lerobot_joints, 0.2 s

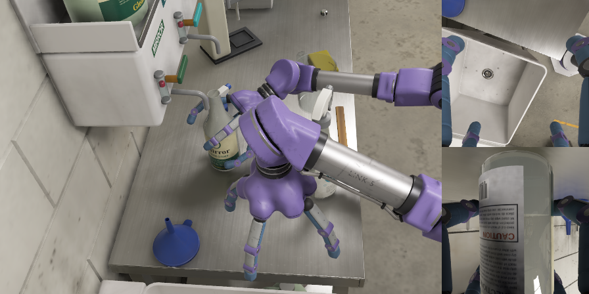R joints 49 23 36 -120 58 48, 909 -423 98, 81 43 -40, -7 75 65, 136, tips 0 -78 179, 77 0 179, 0 77 179, -77 0 179. L joints 79 -24 31 52 -144 138, 738 -34 266, 0 0 -100, -51 -86 0, 195, tips 0 110 179, 110 0 179, 0 -110 179, -110 0 179. Camera 728 505 1093, 11 -67 -73, -99 -3 -13
{"right_j1.pos": 48.5, "right_j2.pos": 23.1, "right_j3.pos": 36.4, "right_j4.pos": -119.6, "right_j5.pos": 57.6, "right_j6.pos": 48.3, "right_grip.pos": 70, "right_thumb_x.pos": 0.0, "right_thumb_y.pos": -78.1, "right_thumb_z.pos": 179.1, "right_index_x.pos": 76.6, "right_index_y.pos": 0.0, "right_index_z.pos": 179.1, "right_middle_x.pos": 0.0, "right_middle_y.pos": 77.5, "right_middle_z.pos": 178.7, "right_ring_x.pos": -76.6, "right_ring_y.pos": 0.0, "right_ring_z.pos": 179.1, "left_j1.pos": 78.9, "left_j2.pos": -23.5, "left_j3.pos": 30.9, "left_j4.pos": 52.3, "left_j5.pos": -143.8, "left_j6.pos": 137.9, "left_grip.pos": 100, "left_thumb_x.pos": 0.0, "left_thumb_y.pos": 109.8, "left_thumb_z.pos": 178.8, "left_index_x.pos": 109.9, "left_index_y.pos": 0.0, "left_index_z.pos": 178.8, "left_middle_x.pos": 0.0, "left_middle_y.pos": -109.9, "left_middle_z.pos": 178.8, "left_ring_x.pos": -109.9, "left_ring_y.pos": 0.0, "left_ring_z.pos": 178.8}

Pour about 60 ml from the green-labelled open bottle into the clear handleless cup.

{"right_j1.pos": 50.4, "right_j2.pos": 22.0, "right_j3.pos": 32.9, "right_j4.pos": -118.8, "right_j5.pos": 56.0, "right_j6.pos": 46.3, "right_grip.pos": 66, "right_thumb_x.pos": 0.0, "right_thumb_y.pos": -76.5, "right_thumb_z.pos": 179.1, "right_index_x.pos": 70.9, "right_index_y.pos": 0.0, "right_index_z.pos": 179.1, "right_middle_x.pos": 0.0, "right_middle_y.pos": 70.4, "right_middle_z.pos": 178.7, "right_ring_x.pos": -70.9, "right_ring_y.pos": 0.0, "right_ring_z.pos": 179.1, "left_j1.pos": 78.9, "left_j2.pos": -23.5, "left_j3.pos": 31.0, "left_j4.pos": 52.4, "left_j5.pos": -143.9, "left_j6.pos": 138.0, "left_grip.pos": 100, "left_thumb_x.pos": 0.0, "left_thumb_y.pos": 109.8, "left_thumb_z.pos": 178.8, "left_index_x.pos": 109.9, "left_index_y.pos": 0.0, "left_index_z.pos": 178.8, "left_middle_x.pos": 0.0, "left_middle_y.pos": -109.9, "left_middle_z.pos": 178.8, "left_ring_x.pos": -109.9, "left_ring_y.pos": 0.0, "left_ring_z.pos": 178.8}
